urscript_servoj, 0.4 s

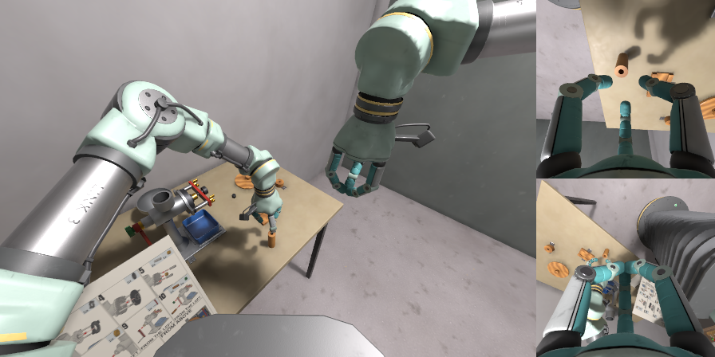R joints 138 34 -118 114 -81 93 73, 402 -153 1199, 0 0 -100, -83 56 0, 0, tips 0 -9 144, 7 2 143, -6 2 144. L joints 108 -1 -141 83 -69 46 126, 535 1 919, 5 -9 -100, 23 97 -7, 44, tips 0 30 147, 26 -15 147, -26 -15 146. Torso joints 425. Base. Camera 112 0 1469, 76 1 -65, 1 -100 0
servoj([2.4062, 0.5877, -2.0535, 1.9930, -1.4205, 1.6235, 1.2746]) # right
rq_move(255) # right
set_thumb([0.000, -0.009, 0.144]) # right
set_index([0.007, 0.002, 0.143]) # right
set_middle([-0.006, 0.002, 0.144]) # right
servoj([1.8830, -0.0099, -2.4621, 1.4467, -1.1970, 0.8110, 2.1922]) # left
rq_move(176) # left
set_thumb([0.000, 0.030, 0.147]) # left
set_index([0.026, -0.015, 0.147]) # left
set_middle([-0.026, -0.015, 0.146]) # left
set_torso([0.425])
set_base([0.000, 0.000, 0.0000])

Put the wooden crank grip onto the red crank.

servoj([2.4056, 0.5871, -2.0526, 1.9951, -1.4203, 1.6218, 1.2781]) # right
set_thumb([0.000, -0.003, 0.141]) # right
set_index([-0.002, -0.003, 0.138]) # right
set_middle([0.003, -0.003, 0.139]) # right
servoj([1.7949, -0.0672, -2.4148, 1.3295, -1.2840, 0.9838, 2.1275]) # left
rq_move(177) # left
set_index([0.025, -0.014, 0.147]) # left
set_middle([-0.025, -0.014, 0.146]) # left
set_base([0.000, 0.000, 0.0001])
